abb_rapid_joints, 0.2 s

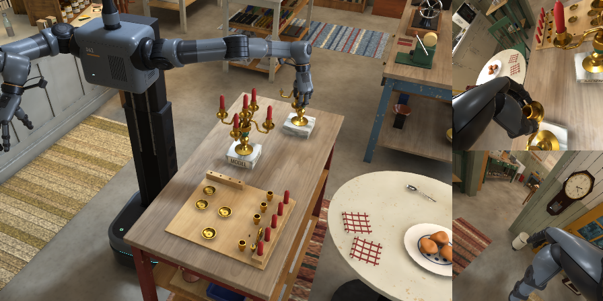R joints 79 44 -46 90 -123 92 -128, 607 -26 424, 0 0 -100, 100 0 0, 96, tips 17 -13 122, 29 106 123, 6 107 125, -18 107 121. L joints -36 103 -117 75 86 78 53, -221 715 241, -26 -17 -95, -74 -59 31, 36, tips 16 -21 124, 26 -73 124, 6 -73 124, -13 -40 67. Torso joints 793. Base. Camera 1337 959 1205, -73 -27 -63, -35 94 0
T_ROB_R: MoveAbsJ [78.6,44.4,-46.3,89.6,-123.5,92.0,-127.6], vmax, fine, tool0;
T_ROB_R: g_MoveTo 96.0;
T_ROB_R: Set_thumb [16.9,-12.7,121.9];
T_ROB_R: Set_index [29.1,106.0,123.5];
T_ROB_R: Set_middle [5.6,107.0,124.6];
T_ROB_R: Set_ring [-18.0,106.8,121.1];
T_ROB_L: MoveAbsJ [-36.0,103.1,-117.5,75.1,85.7,78.1,52.7], vmax, fine, tool0;
T_ROB_L: g_MoveTo 35.5;
T_ROB_L: Set_thumb [16.5,-20.6,123.5];
T_ROB_L: Set_index [25.9,-72.7,124.4];
T_ROB_L: Set_middle [5.6,-72.6,124.1];
T_ROB_L: Set_ring [-13.1,-40.0,66.7];
Set_torso [793.1];
Set_base [0.0,0.0,0.0];

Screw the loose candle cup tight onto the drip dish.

T_ROB_R: MoveAbsJ [78.6,44.4,-46.3,89.5,-123.5,91.9,-127.7], vmax, fine, tool0;
T_ROB_R: Set_thumb [16.8,-12.7,121.9];
T_ROB_L: MoveAbsJ [-33.8,108.4,-115.8,84.1,89.2,65.8,72.1], vmax, fine, tool0;
T_ROB_L: g_MoveTo 35.7;
T_ROB_L: Set_thumb [16.6,-20.9,123.5];
T_ROB_L: Set_index [26.3,-72.7,124.4];
T_ROB_L: Set_middle [5.6,-72.1,124.0];
T_ROB_L: Set_ring [-13.2,-39.9,66.7];
